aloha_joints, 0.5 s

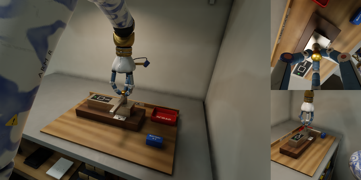R joints 19 30 20 82 -11 69 -170, 567 -51 154, 0 -1 -100, -99 14 0, 20, tips 0 -17 146, 17 10 147, -15 9 147. Torso joints 453. Camera 56 -186 411, 89 15 -43, 19 -98 4
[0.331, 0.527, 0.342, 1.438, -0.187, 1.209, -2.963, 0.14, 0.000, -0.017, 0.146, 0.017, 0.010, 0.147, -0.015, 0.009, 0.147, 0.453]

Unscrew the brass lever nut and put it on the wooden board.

[0.369, 0.395, 0.287, 1.586, -0.124, 1.178, -2.737, 0.03, 0.000, -0.009, 0.143, 0.003, 0.003, 0.140, -0.002, 0.004, 0.140, 0.453]
